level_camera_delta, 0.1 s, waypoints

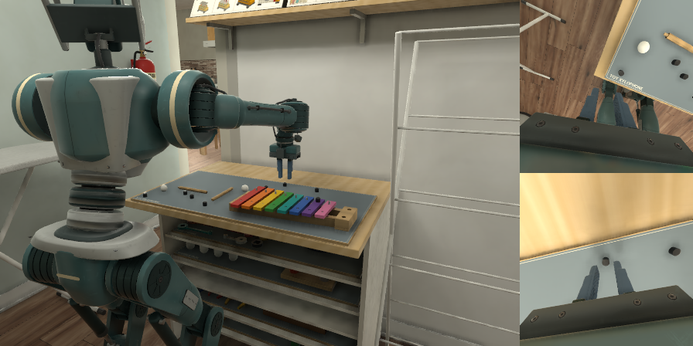R 89 406 1318, 0 100 0, 88 0 -47, 28. L -475 331 1219, 0 100 0, 95 0 -31, 28. Base. Camera 460, -1 29 96, 100 2 0

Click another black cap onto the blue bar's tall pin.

R500522500501500499500 L501500500500501501500 B500500500
